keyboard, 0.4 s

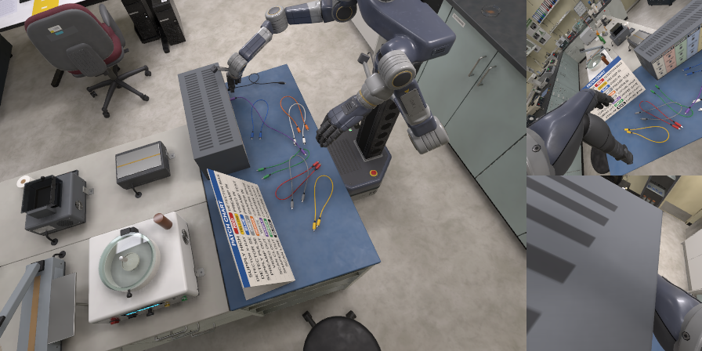R -303 1100 1070, -18 95 -25, -24 20 95, 0, tips 16 36 105, 20 57 108, 7 45 63, -10 43 55, -22 42 51. L 133 733 514, 0 100 0, 96 0 27, 96, tips 15 12 123, 21 -106 124, 4 -106 125, -13 -107 122, -28 -104 102. Base. Camera 1994, -11 88 46, 99 12 0

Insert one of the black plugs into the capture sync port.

R> a3 s1 thumb 0 1 -1 index 0 -1 -1
